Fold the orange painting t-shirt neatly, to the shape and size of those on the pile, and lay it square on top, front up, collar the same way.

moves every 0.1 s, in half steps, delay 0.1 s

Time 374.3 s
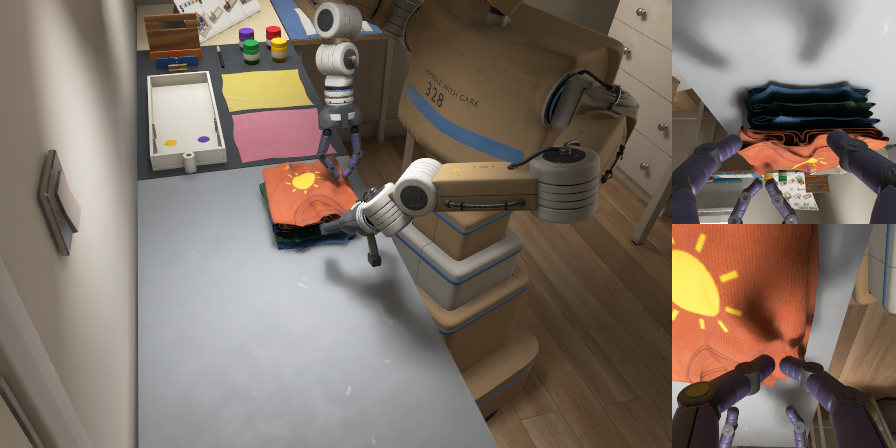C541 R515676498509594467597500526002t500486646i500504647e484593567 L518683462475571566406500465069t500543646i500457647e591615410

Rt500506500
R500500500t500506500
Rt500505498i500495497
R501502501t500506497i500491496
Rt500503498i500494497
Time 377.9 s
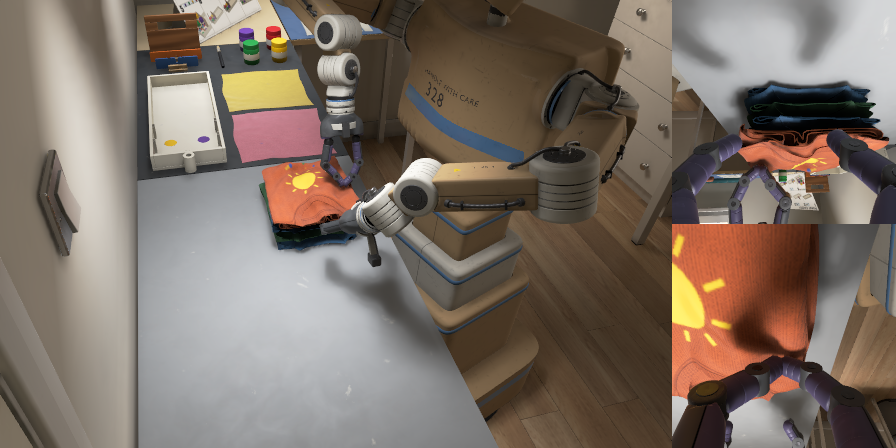C541 R516681498509594467597500526000t500493645i500502646e483597565 L518683462475571566406500465069t500543646i500457647e591615410

R500484506
R500484508i500462469
R497482511e503488511
R495480515e501484518
R494480520t500525484i500465472
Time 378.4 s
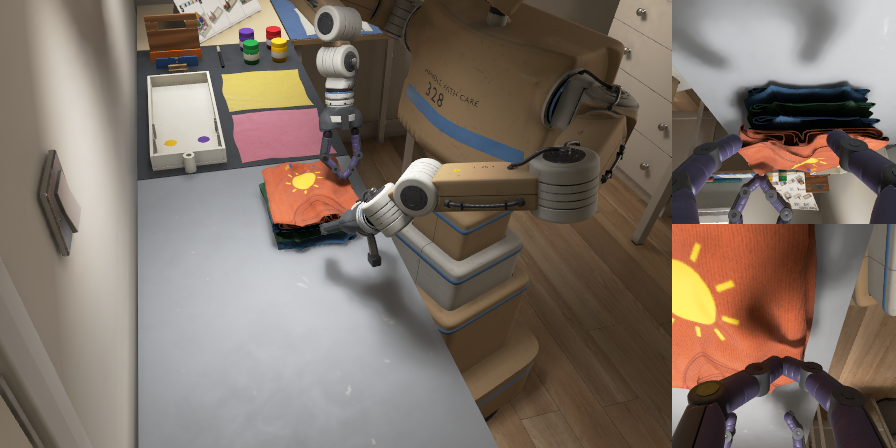C541 R515677500509594467597500526000t500493645i500502646e483594567 L518683462475571566406500465069t500543646i500457647e591615410

R492484521t500519489i500472480
R491488522t500513493i500481487
R492492524t500506497i500490494
R494496522t500499499i500499499
R492498521i500499499
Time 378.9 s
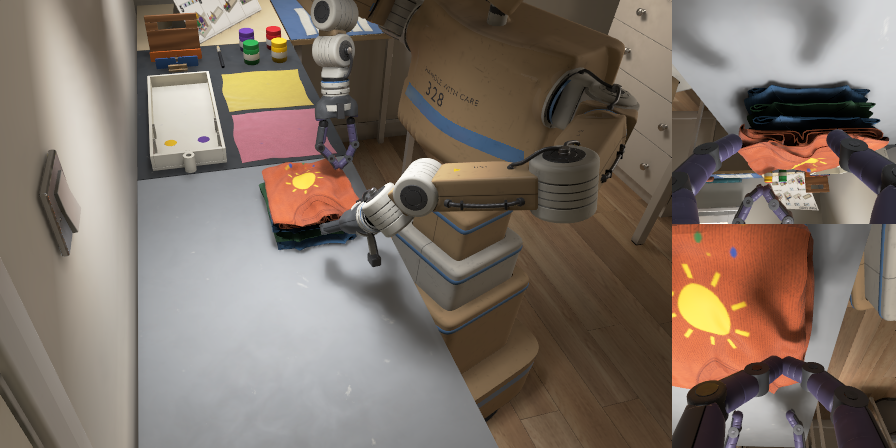C541 R513674505509594466597500526000t500492645i500504646e483592574 L518683462475571566406500465069t500543646i500457647e591615410

R491498522t500500499i500499499
R491498525
R492498524
R492500524t500498501i500503502
R492500524
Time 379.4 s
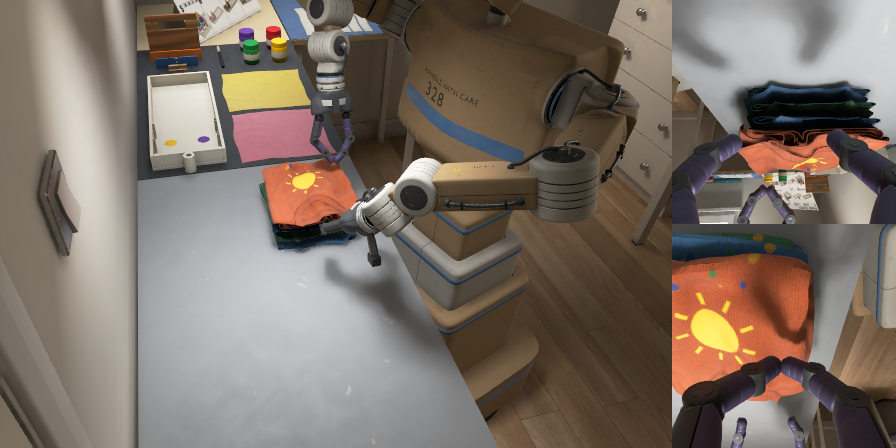C541 R510674511509594466597500526000t500490644i500505646e481593580 L518683462475571566406500465069t500543646i500457647e591615410

R495498515i500502501
Rt500500501
Rt500501501i500499500
Rt500502500
R503498500t500504500
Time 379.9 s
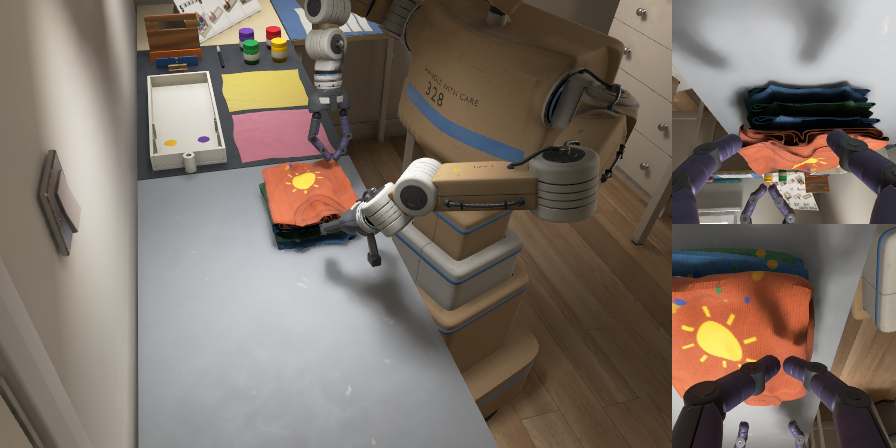C541 R509674513509594467597500526001t500489646i500507647e481594584 L518683462475571566406500465069t500543646i500457647e591615410

R506502500t500504500i500499500
R509508497t500504500
R509510497t500509495i500483491
R509510497t500520488i500468479
R509510497t500515491i500475485
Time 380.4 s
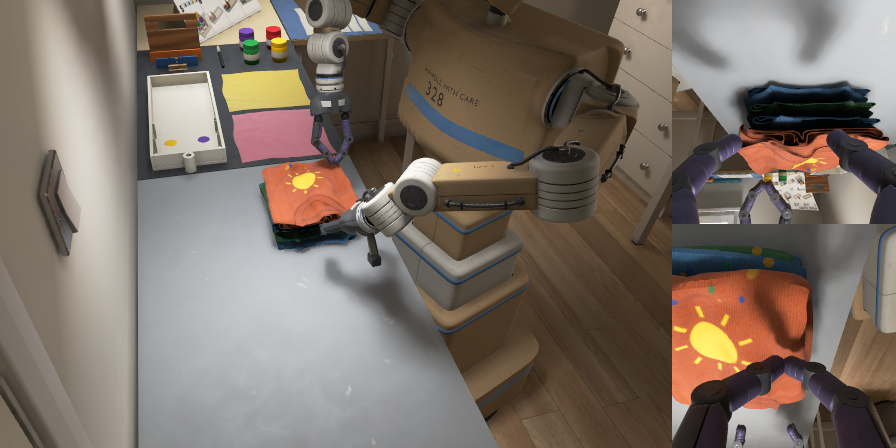C541 R510676512509594467597500526000t500493645i500505647e481594582 L518683462475571566406500465069t500543646i500457647e591615410

R509508497t500507496i500486493
R507508499t500500499i500496498
R507508499t500499499i500497498
R506508500t500501499i500495498
R503506500t500513494i500480489
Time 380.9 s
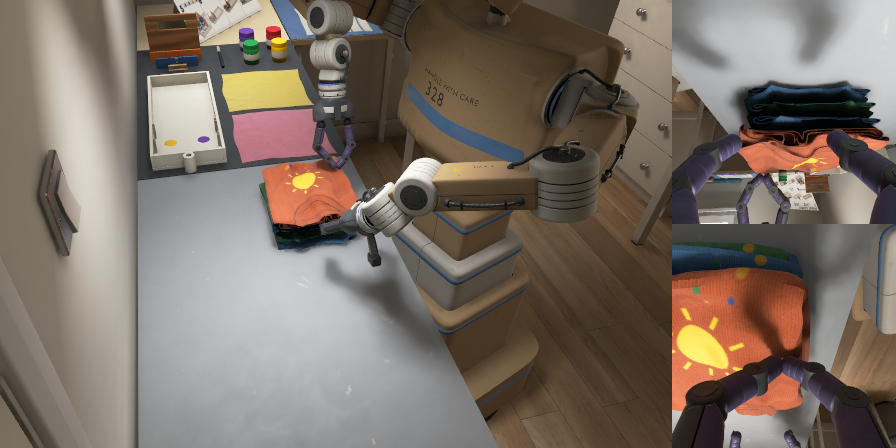C541 R511679512509594467597500526000t500491645i500505646e480596580 L518683462475571566406500465069t500543646i500457647e591615410

R503506500t500523487i500466477
R503506500t500528482i500461469
R504506502i500461469
R504506502t500527483
R504506502
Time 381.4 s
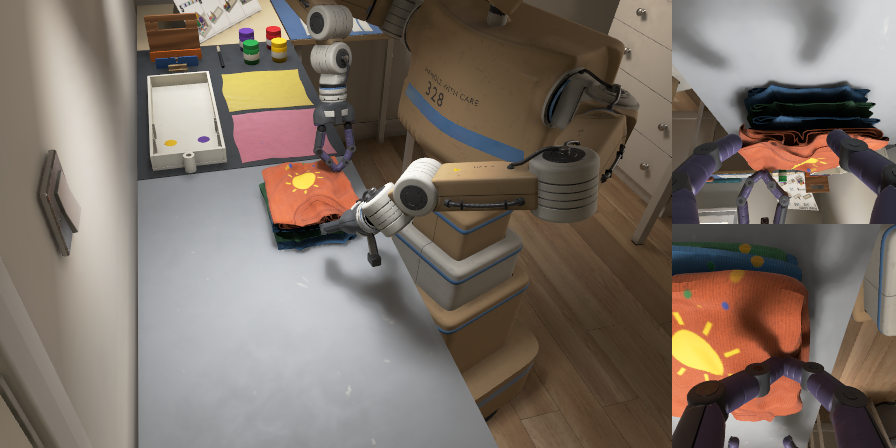C541 R512682512509594467597500526000t500494644i500503645e480598579 L518683462475571566406500465069t500543646i500457647e591615410

R503506500i500460469
R503504500
R503504500
R504504502
R501502501
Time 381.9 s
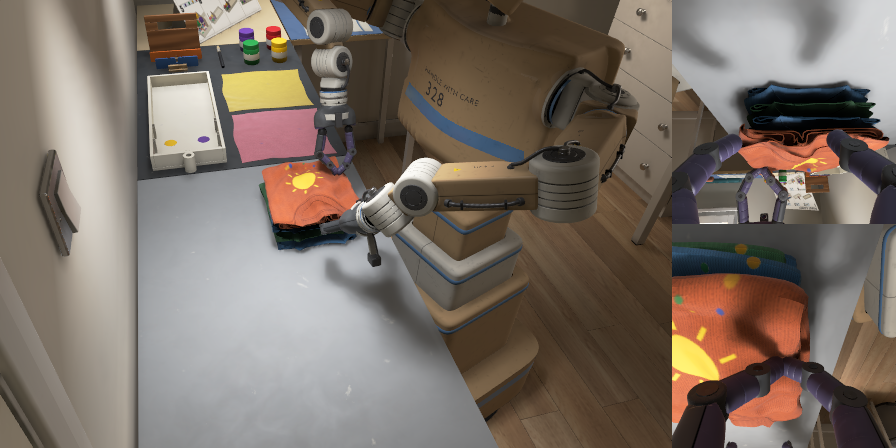C541 R512683511509594467597500526000t500494644i500503646e479599578 L518683462475571566406500465069t500543646i500457647e591615410

R501496501
R501490501
R503486503
R501484501
R501484501e506486503
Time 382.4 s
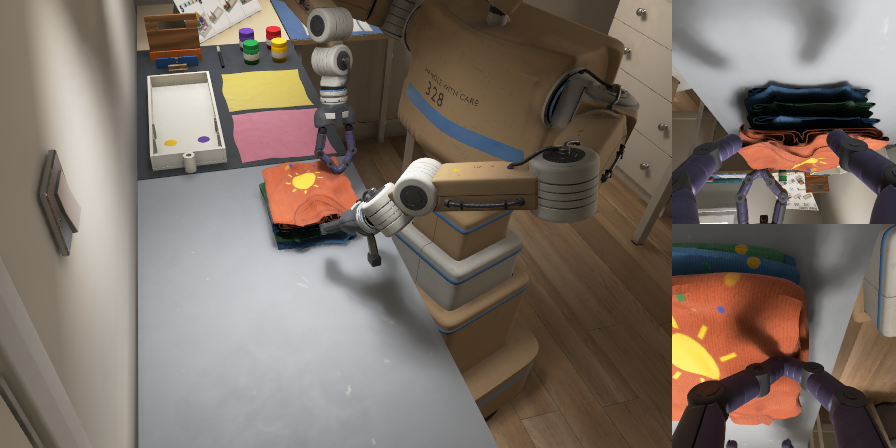C541 R512682512509594467597500526000t500494644i500503646e480598578 L518683462475571566406500465069t500543646i500457647e591615410

R501484501
R500484503
R499484501
R496484504
R490482504
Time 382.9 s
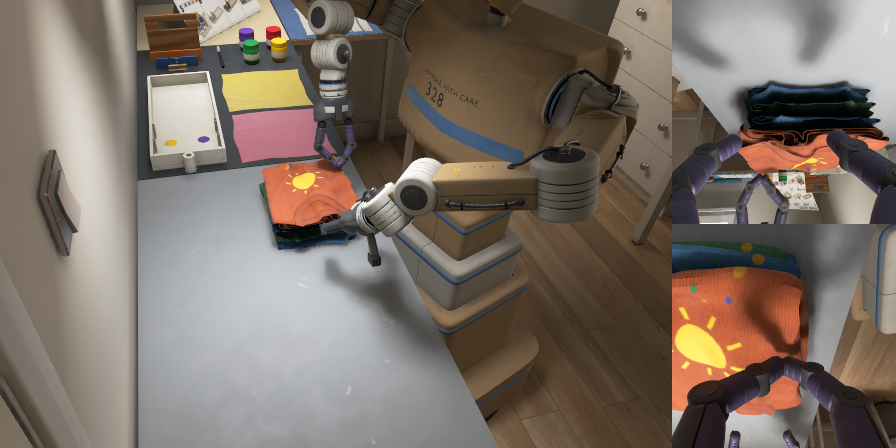C541 R512679512509594467597500526000t500494644i500503646e481595580 L518683462475571566406500465069t500543646i500457647e591615410

R480480505t500524486i500464473
R473480506t500518490i500472481
R470482506t500512494i500480488
R470488506t500505497i500489494
R472492505t500499500i500499499
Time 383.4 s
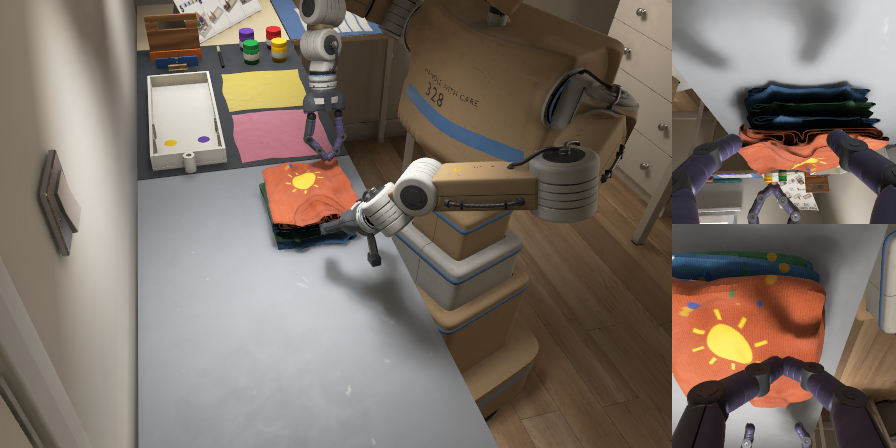C541 R505675513509594467597500526000t500493644i500504646e481594585 L518683462475571566406500465069t500543646i500457647e591615410

R470496503i500499499
R472498505t500500499i500499499
R470500506
R469500505
R469500505
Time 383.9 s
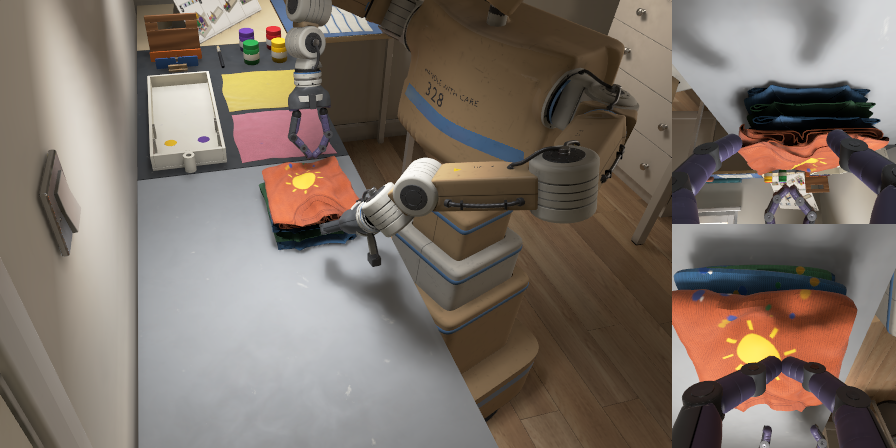C541 R497674514509594467597500526000t500490644i500505646e480596589 L518683462475571566406500465069t500543646i500457647e591615410

R469500505
R467502503i500498499
R465506503t500502500
R467506503
R480502502i500497499
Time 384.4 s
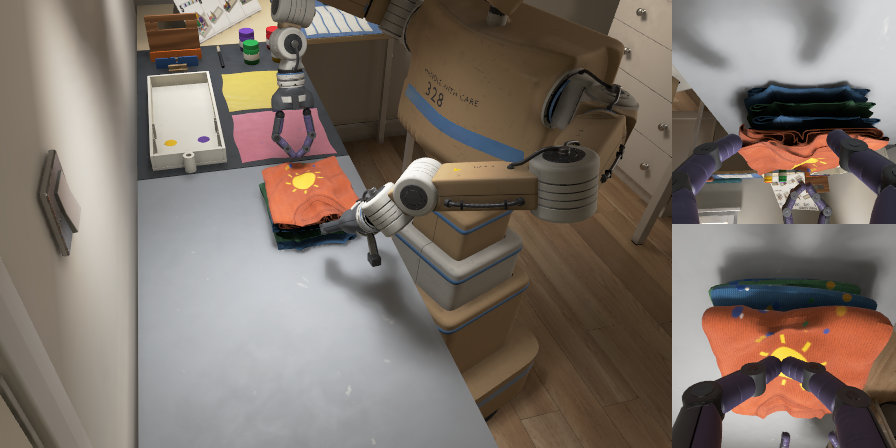C541 R488676515509594467597500526000t500491644i500505646e480598592 L518683462475571566406500465069t500543646i500457647e591615410

R493498501
hold
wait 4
R504498499
hold
hold
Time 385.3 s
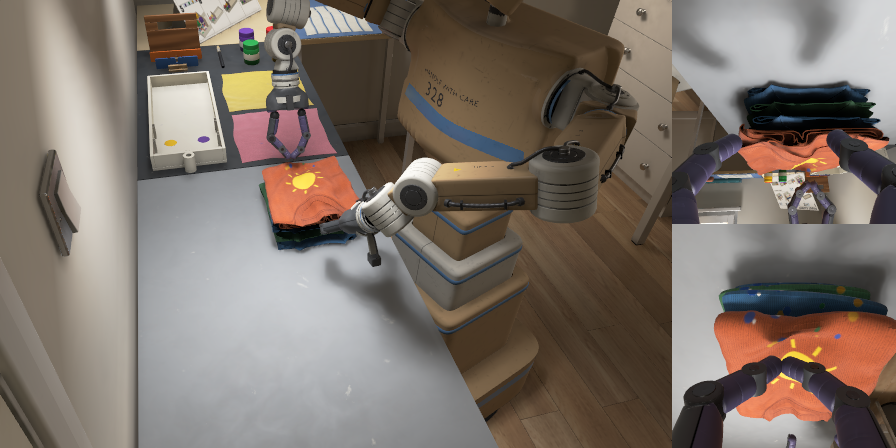C541 R486676515509594467597500526000t500491645i500505646e479599592 L518683462475571566406500465069t500543646i500457647e591615410

Rt500502499
hold
R501500501
R500506500
R499512501
R499514501t500502500
R500512503
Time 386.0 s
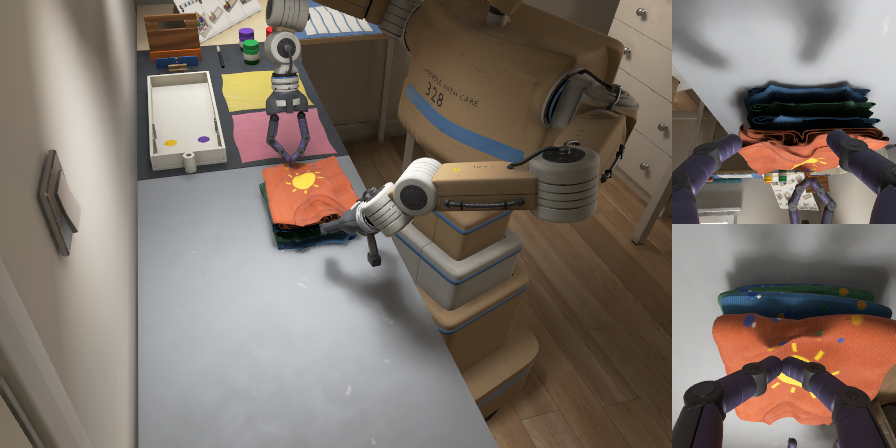C541 R486678515509594467597500526000t500491645i500505646e479600592 L518683462475571566406500465069t500543646i500457647e591615410

R501510501i500496499
R501508501e500500492
R501508501
R501506501t500507497i500488495
R503508503t500518490i500473483
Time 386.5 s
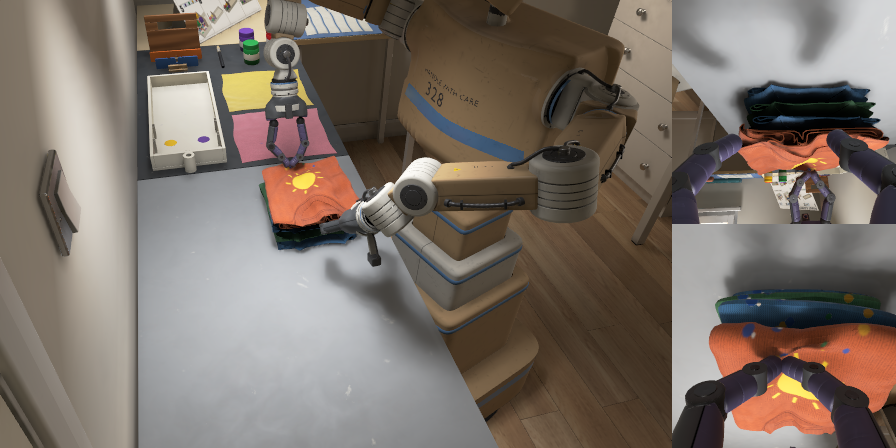C541 R485682515509594467597500526000t500491645i500504646e479601591 L518683462475571566406500465069t500543646i500457647e591615410

R503506503t500528483i500461470
R501506501t500528483i500461469
R501504501
R503504503t500527483
R503504503i500460469
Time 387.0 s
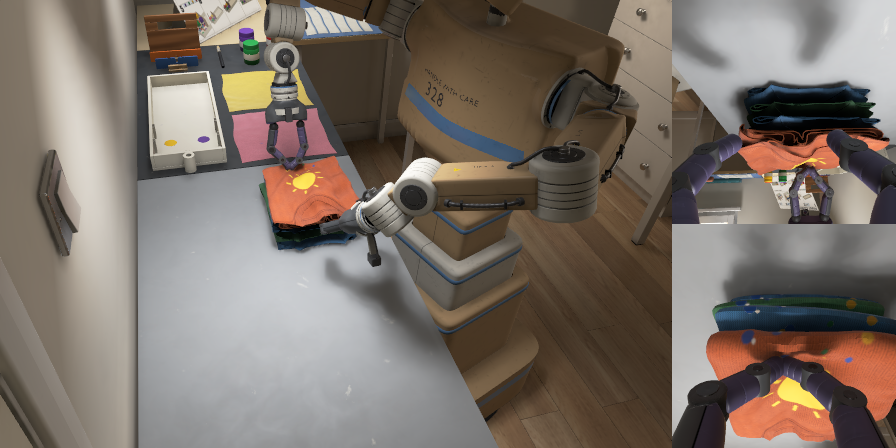C541 R485684516509594467597500526000t500494644i500503646e478602591 L518683462475571566406500465069t500543646i500457647e591615410

R501502504
R500498503
R501490501
R501484501
R503480503
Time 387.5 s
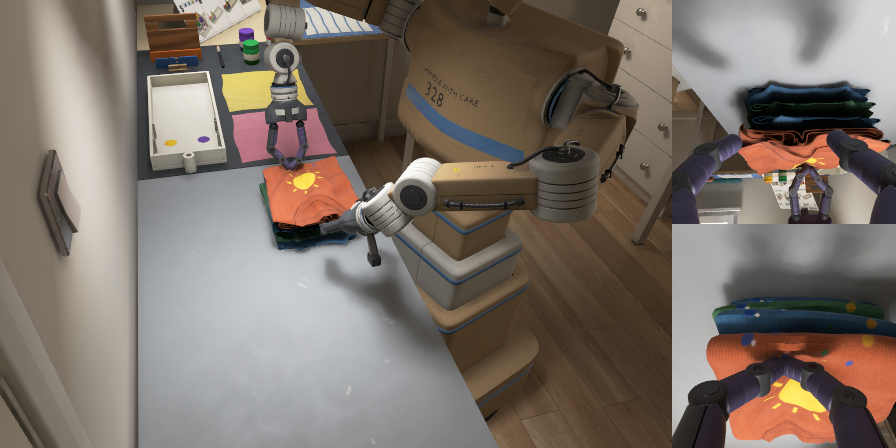C541 R485684516509594467597500526000t500494644i500503646e478602592 L518683462475571566406500465069t500543646i500457647e591615410

R503480503
R503482503
R501482501
R501482501
R501486501
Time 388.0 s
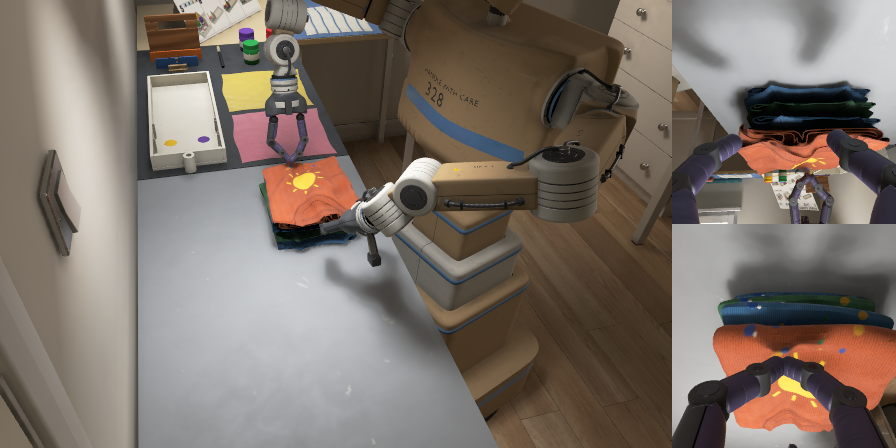C541 R485679516509594467597500526000t500494644i500503646e479600593 L518683462475571566406500465069t500543646i500457647e591615410

R501492501i500461469
hold
Rt500524485i500464472
Rt500518489i500471480
R511494495t500512494i500480488
R526488481t500505497i500489494
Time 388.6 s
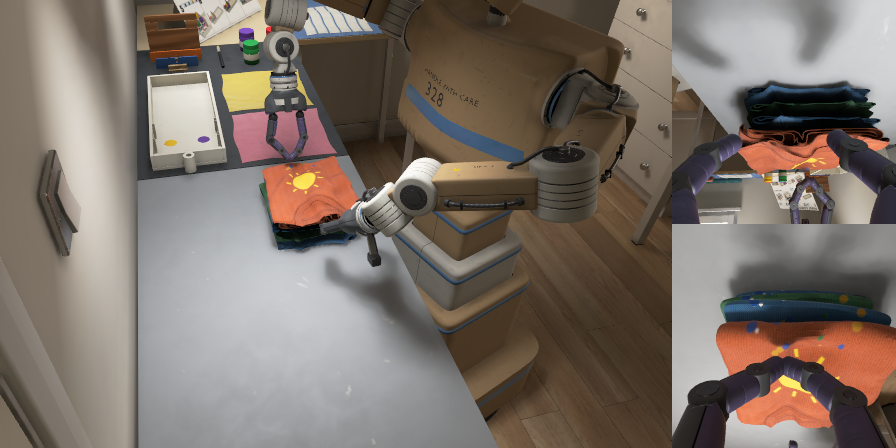C541 R485678517509594467597500526000t500494644i500503646e479600593 L518683462475571566406500465069t500543646i500457647e591615410

R535484470t500499500i500499499
R538486467t500499500
R535488467t500500499i500499499
R532492470
R531494471
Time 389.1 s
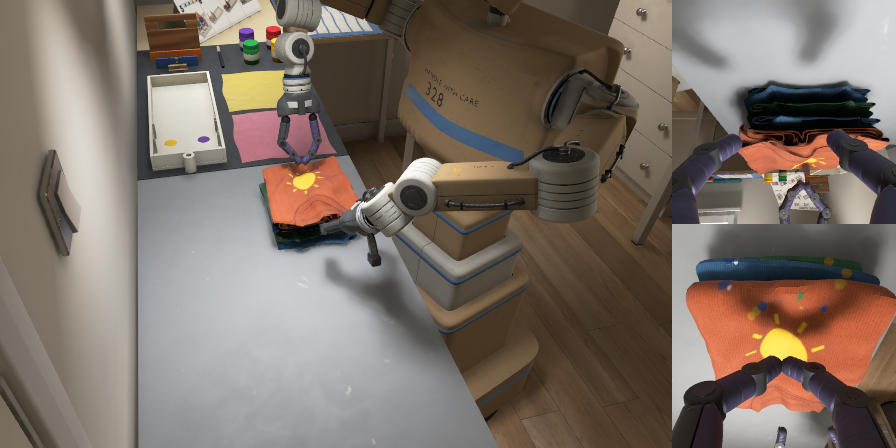C541 R493675509509594467597500526000t500491645i500505646e480597586 L518683462475571566406500465069t500543646i500457647e591615410

R529496473i500498499e507490463
R528500471
R526502470
R525504471
R523504472t500502500i500497499
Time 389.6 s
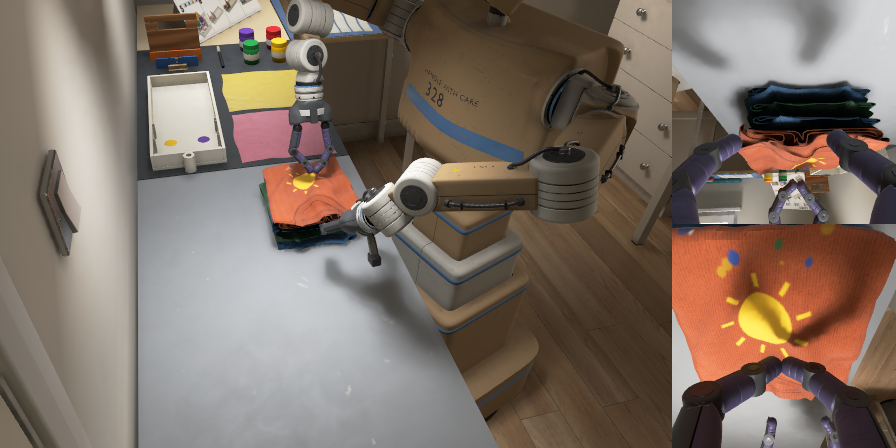C541 R500676501509594467597500526000t500491644i500505646e481595576 L518683462475571566406500465069t500543646i500457647e591615410

R519504479
R515504486
R510506490
R506506495
R504506499
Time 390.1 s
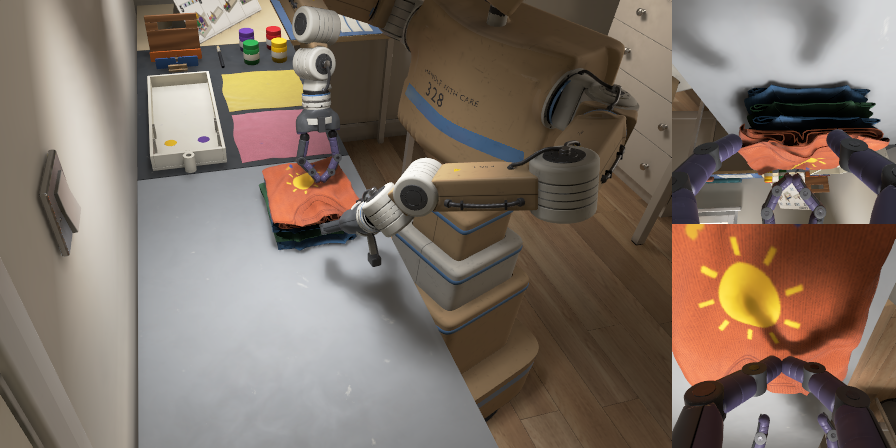C541 R503678496509594467597500526000t500491645i500505646e482596570 L518683462475571566406500465069t500543646i500457647e591615410

R503506500
R503506500
R503506500
R503508500
R503508500
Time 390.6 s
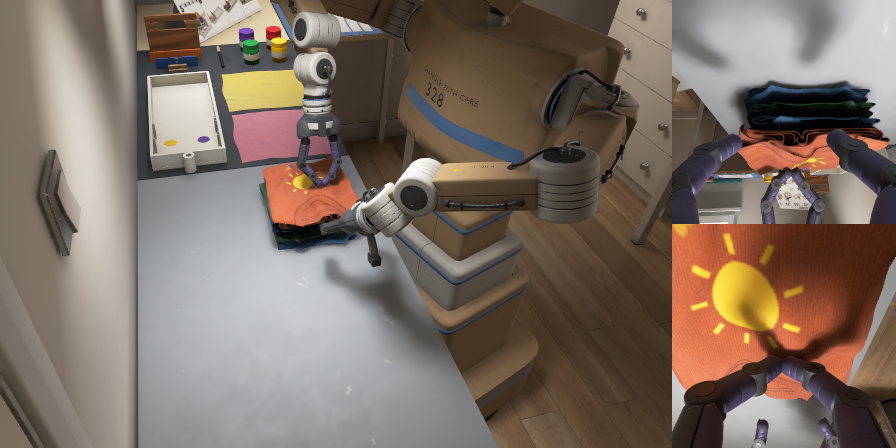C541 R504680496509594467597500526000t500491645i500505646e482598569 L518683462475571566406500465069t500543646i500457647e591615410

R503508500t500507497i500488495
R504508502t500518491i500473484
R503510503t500527483i500462470
R501510501t500528482i500461469
R500502500t500527483
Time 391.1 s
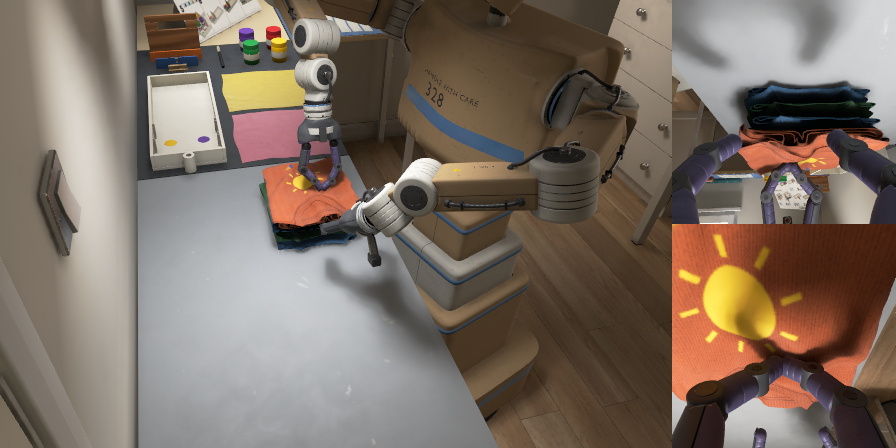C541 R504683496509594467597500526000t500493644i500503645e481600568 L518683462475571566406500465069t500543646i500457647e591615410

R503488500
R503478500
R501476499t500527484
R500478497
R502480496i500460469
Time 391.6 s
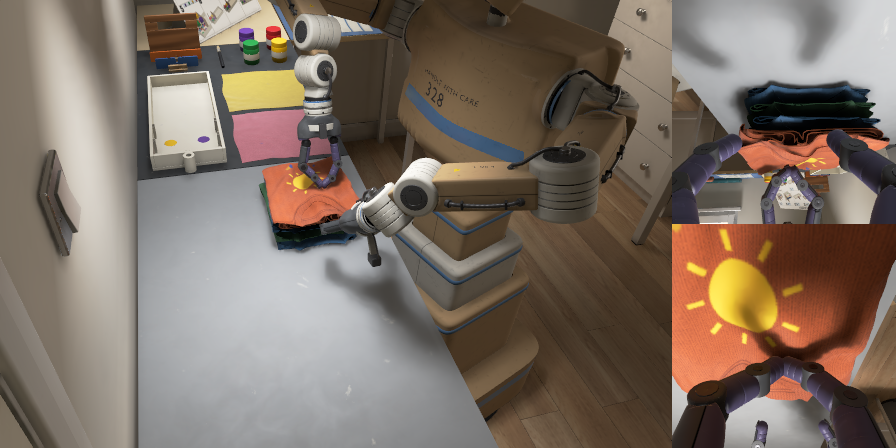C541 R504681495509594467597500526000t500494644i500503645e482598568 L518683462475571566406500465069t500543646i500457647e591615410

R503484494
R503486492t500527483
R503486486i500460469
R503486477
R505490473t500526483i500461469
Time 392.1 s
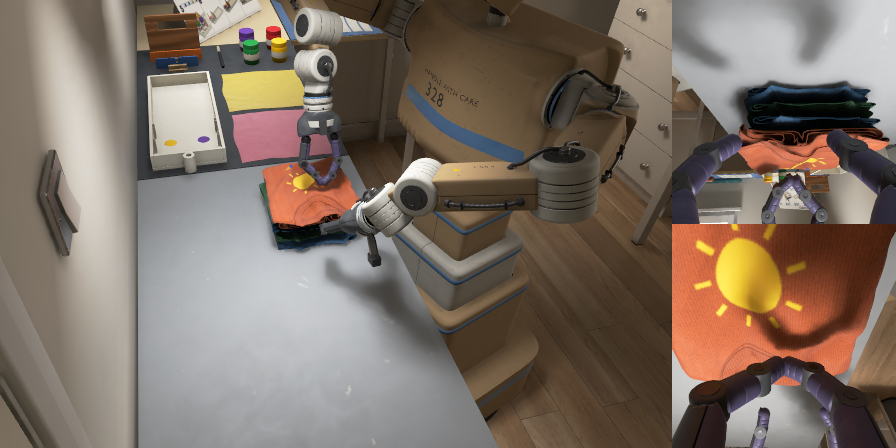C541 R504677492509594467597500526000t500494644i500504646e483596566 L518683462475571566406500465069t500543646i500457647e591615410

R505492473t500520487i500467476
R505496476t500514491i500476484
R505498476t500508495i500485491
R505502476t500501499i500495497
R504504475t500498500i500499500
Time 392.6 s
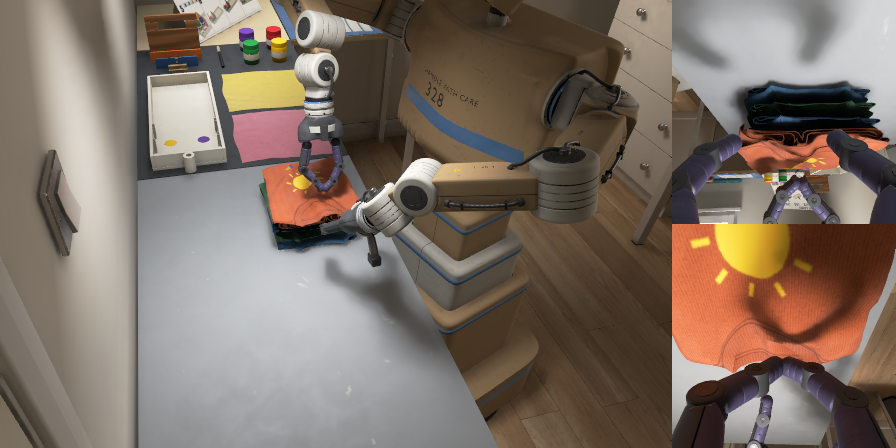C541 R505676485509594467597500526000t500493644i500504646e485596560 L518683462475571566406500465069t500543646i500457647e591615410

R505508479i500499500
R505508485
R503508492
R502506496t500511494i500484490e505500490
R501506499t500521487i500470478
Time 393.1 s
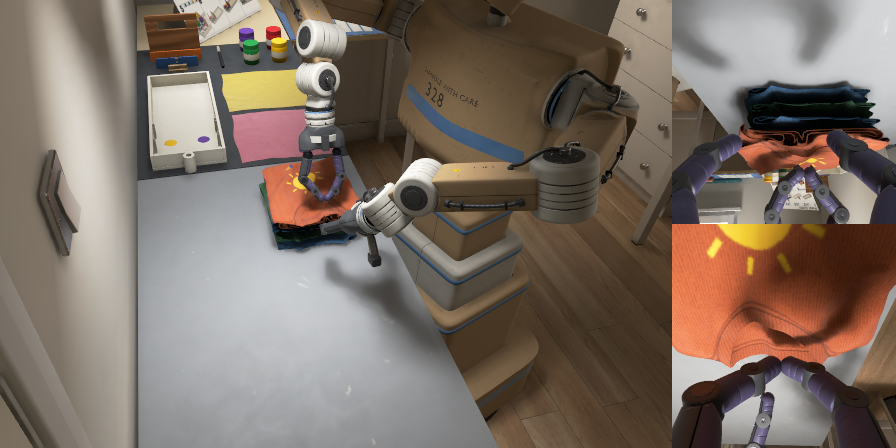C541 R506678480509594467597500526000t500490644i500505646e487598555 L518683462475571566406500465069t500543646i500457647e591615410

R503504500t500523485i500467474
R501508501t500516490i500476483
R501508501t500509495i500485491
R501506501t500502499i500494497
R503506503t500496501i500503501
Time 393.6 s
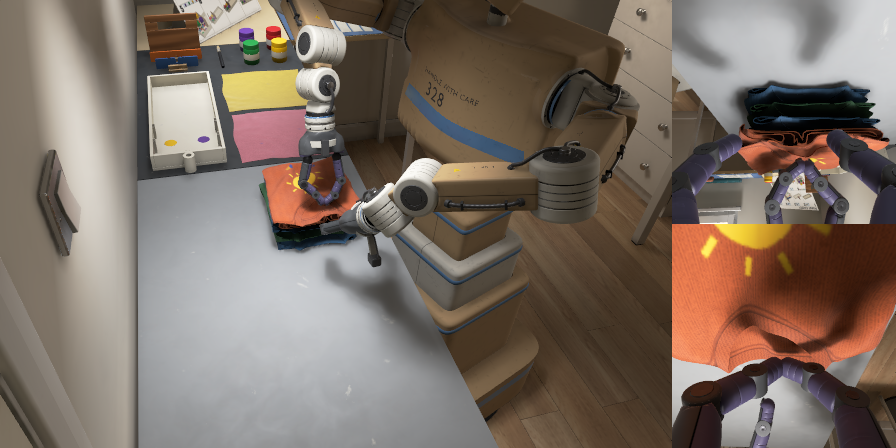C541 R506681480509594467597500526000t500492643i500503644e487598554 L518683462475571566406500465069t500543646i500457647e591615410

R501506501i500503501
R501508501
R501508501t500505498i500493497
R503508503t500517492i500476486
R501506501t500526485i500465473
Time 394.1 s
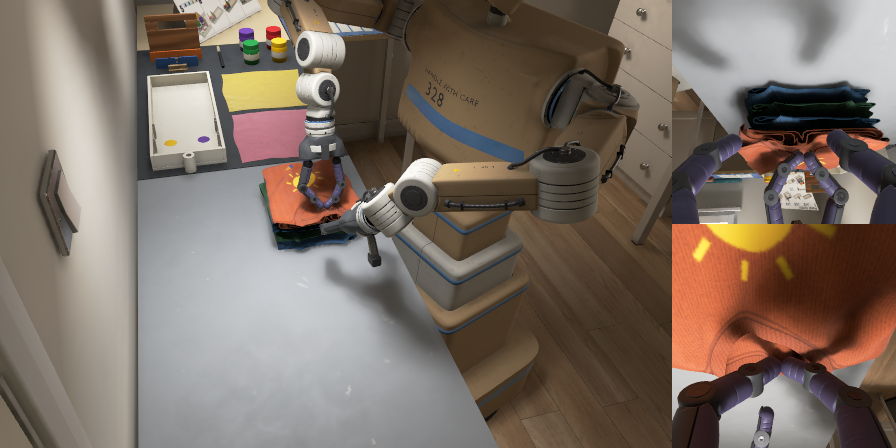C541 R506683480509594467597500526000t500491643i500504644e487600553 L518683462475571566406500465069t500543646i500457647e591615410

Rt500525485i500464472
Rt500525485
Ri500463472
Rt500525486
Ri500462471
R501496504i500461471
Rt500525485
R501498504i500460470
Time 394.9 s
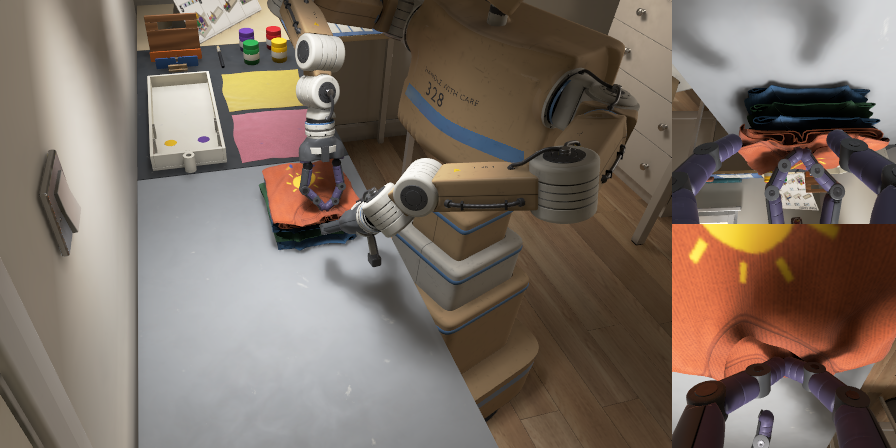C541 R506684480509594467597500526000t500495643i500504645e486601553 L518683462475571566406500465069t500543646i500457647e591615410

R500498503
Rt500526484i500459469
hold
Rt500526484
R501490501 L501496501
R501484504 L503494500
R501478504i500459468 L504492499
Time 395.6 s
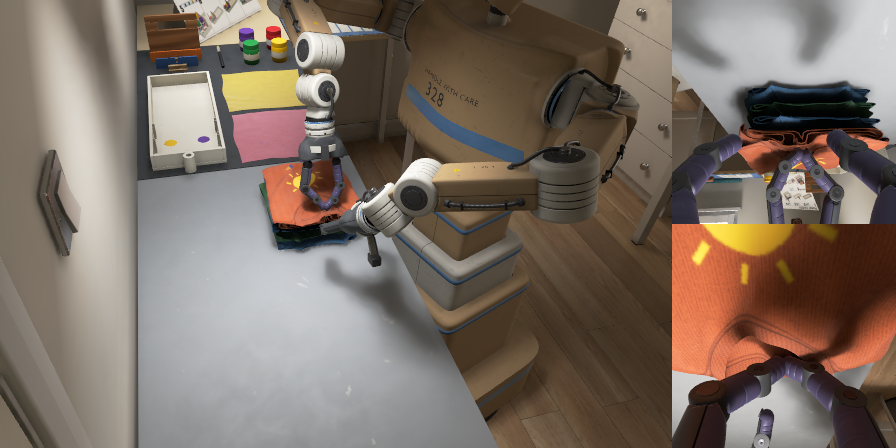C541 R506683480509594467597500526000t500495644i500504646e486600554 L518683462475571566406500465069t500543646i500457647e591615410

R500478503 L503490497
R500478503 L503490497
R501478504 L504490496497500500500
R501478504t500521488i500466476 L504490496
R500476506t500516491i500472481 L504490496t500506500i500494500
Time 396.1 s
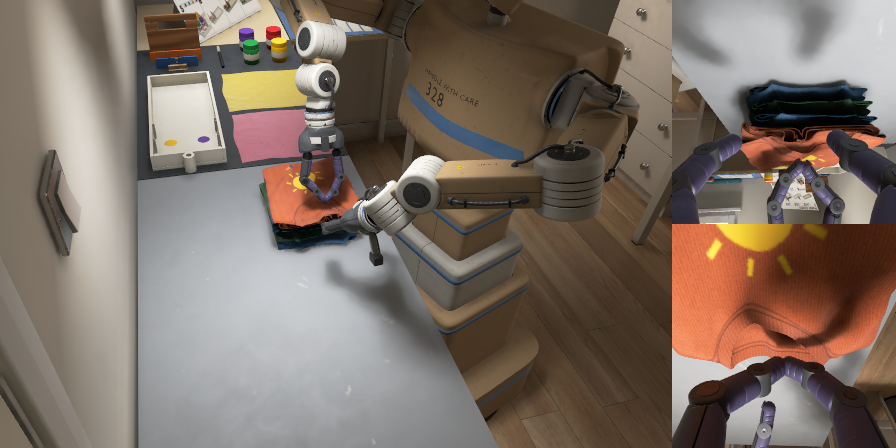C541 R505678480509594467597500526000t500495644i500504646e487598555 L518681460475572565406499465069t500543646i500457647e592613409

R500476508t500498501i500492496 L504490496t500518500i500482500
R500476514t500460509i500537508 L504490496t500529500i500471500
R497474520t500441505i500566503 L504488496t500524500i500475500
R495472524t500438497i500569499 L504488496499500499500
R495472530t500465493i500542493 L504488496
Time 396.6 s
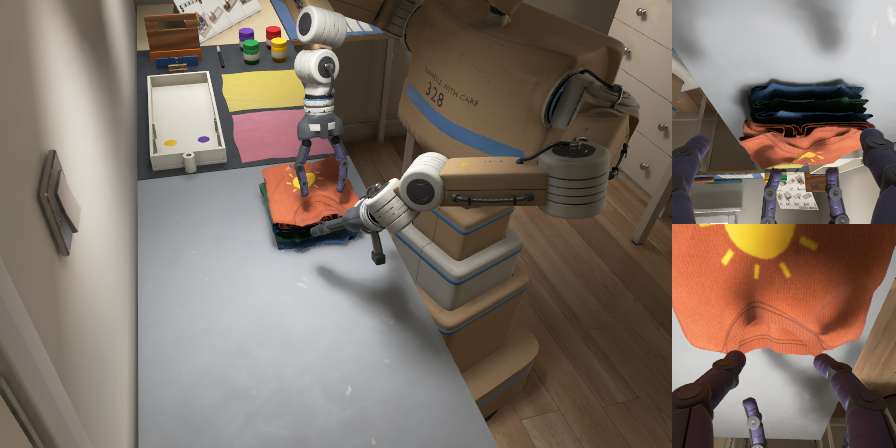C541 R505673483509594467597500526058t500459653i500534654e487594558 L519679459475572565406499465124t500571646i500430647e593612409

R495472535i500516494 L504488493
R493474537499500499500 L504488493497500500500
R492476538i500502498 L506488495
R493478539i500503497 L506488495
R492480538500498500500t500501500i500504497 L506488495499500499500
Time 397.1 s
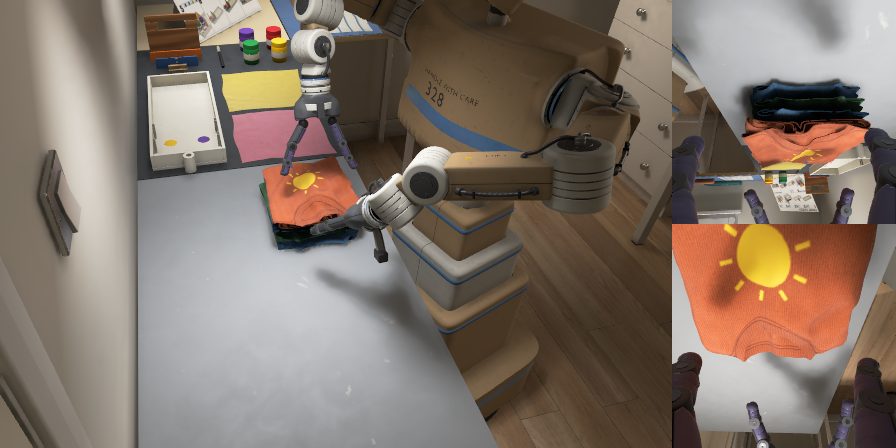C541 R503666492509593466597500525126t500424646i500571650e485591568 L520676457476573564406499465126t500575646i500426647e594610409

R492482535 L504488493
R493484534497500500500i500502498e498494535 L506488495497502500500
R495486535e499494537 L506486492
R495486535 L506484492497500500500
R493486534 L506486492
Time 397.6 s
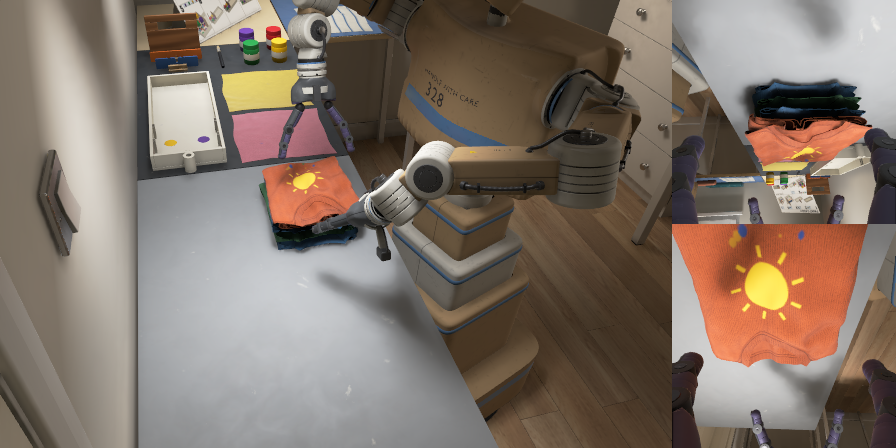C541 R501663501509593464597501526126t500425646i500574647e483589578 L521674454476574563406499466126t500575646i500426647e595608409

R493486534 L507486493497500497500
R493486534499500499500 L507486493
R495488535 L506484492497500500500
R495488535 L507486490497500500500
R495486535 L507486490496500498500
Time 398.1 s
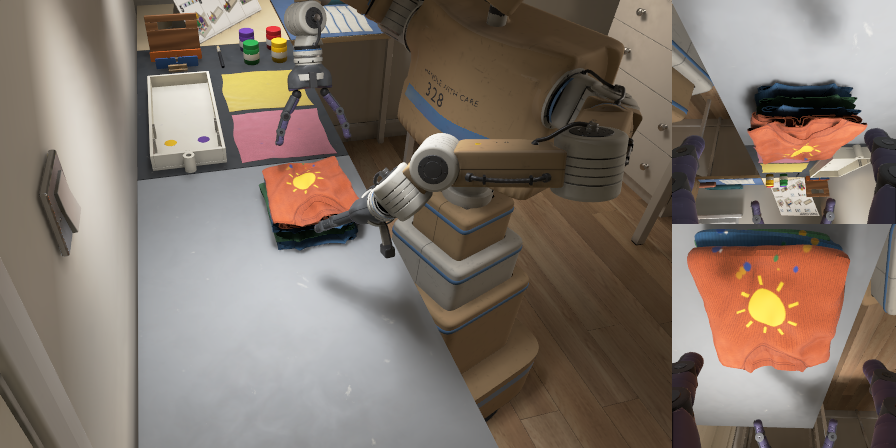C541 R498660509510592463597500526126t500425646i500574647e483590588 L522671452477576561406499466126t500575646i500426647e596605409

R493486537497500500500 L507484490
R493490537 L507484490497500500500
R493490537 L507484490497500500500
R493490537499500499500 L507484490496500498500
R493490537 L509484489
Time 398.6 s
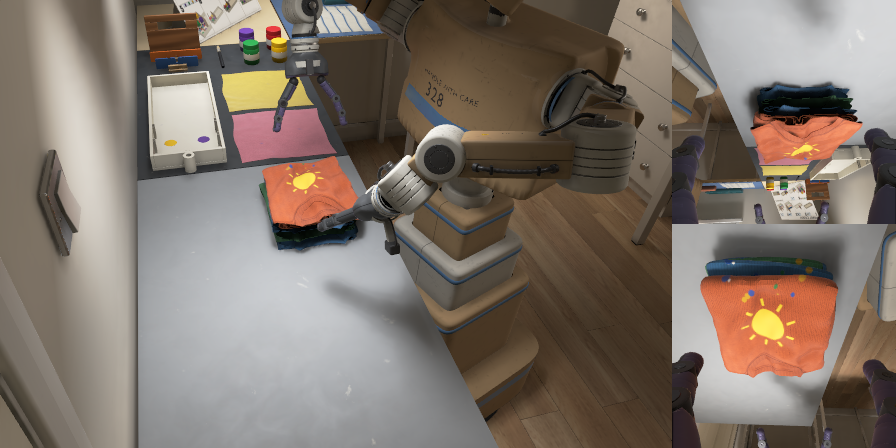C541 R496657519510592462597500526126t500425646i500574647e484591599 L524667449478577559406499465126t500575646i500426647e598602409

R492490538 L509484489497500497500
R492490538499500501500 L509482489496500498500
R493492539497500500500 L509482489496500498500
R493494539e510510540 L509482489496500498500
R493494539499500499500e512510539 L507482487
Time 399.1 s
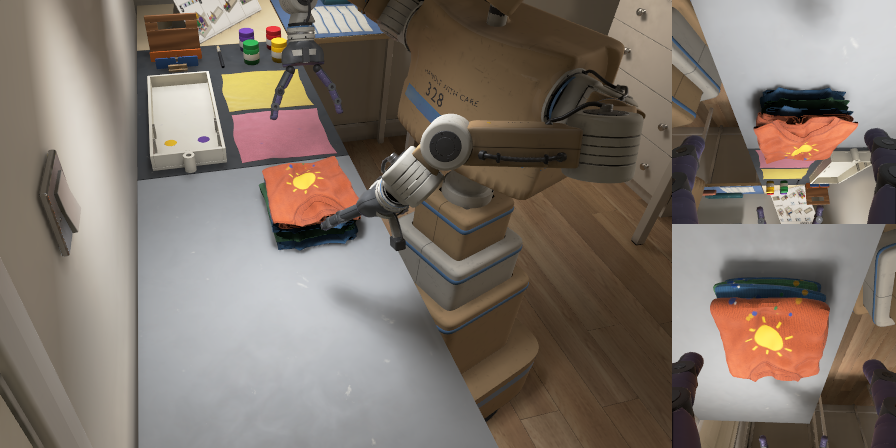C541 R494655529510591459597500526126t500425646i500574647e485594610 L525663446479580557406500465126t500575646i500426647e599599410

R493494539 L507484487496502498500
R492494541499500499500 L509482486496500498500
R492496541499500499500 L510482488496500498500
R495496538497500500500 L509482489496500498500
R496496525 L507488493
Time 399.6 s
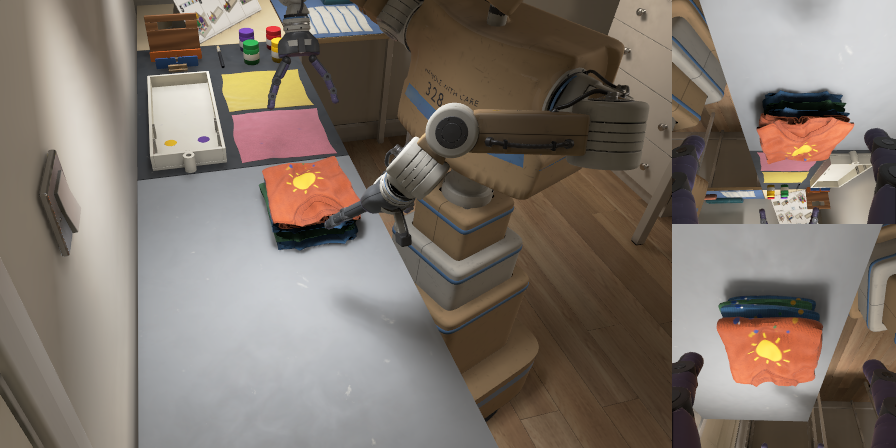C541 R491655539511590458597500526126t500425646i500574647e489599621 L527660442480582554406500466126t500575646i500426647e600595411

L504494499
R503498500
hold
hold
hold
hold
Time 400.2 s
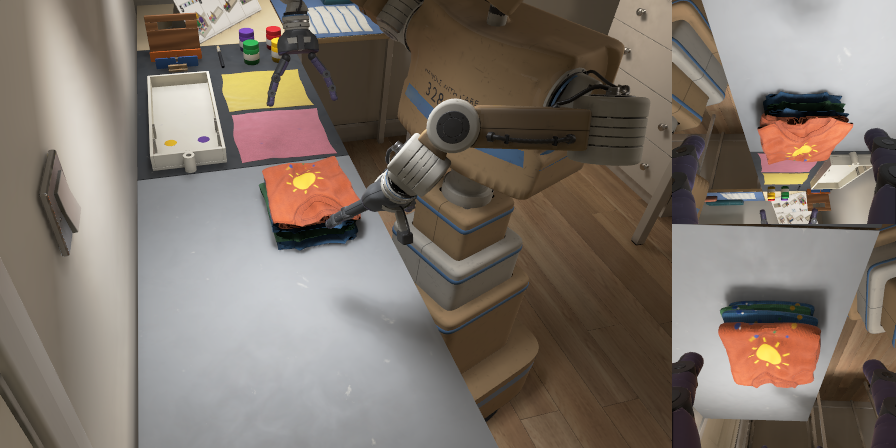C541 R491655541511590457597500526126t500425646i500574647e490600624 L527659442480582553406500466126t500575646i500426647e600594411

R503496497
L504498499
hold
hold
hold
hold
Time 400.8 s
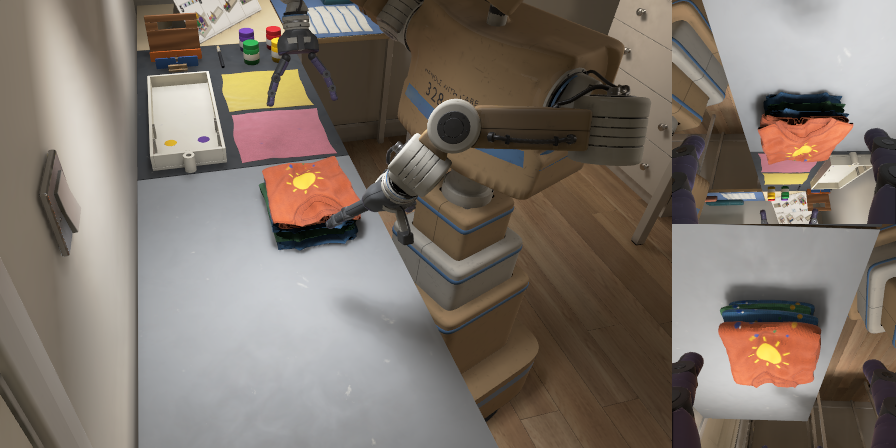C541 R491654541511590457597500526126t500425646i500574647e490600624 L527659441480582553406500466126t500575646i500426647e600594411

hold
hold
hold
hold
hold
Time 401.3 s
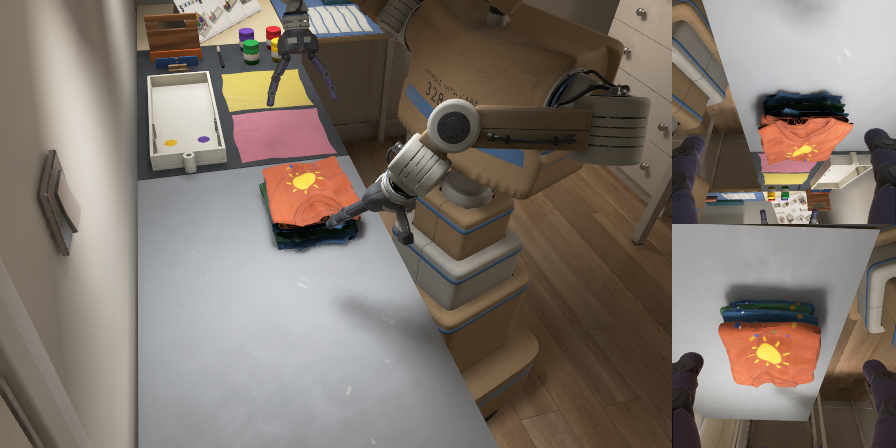C541 R491654541511590457597500526126t500425646i500574647e490600624 L527659441480582553406500466126t500575646i500426647e600594411

done
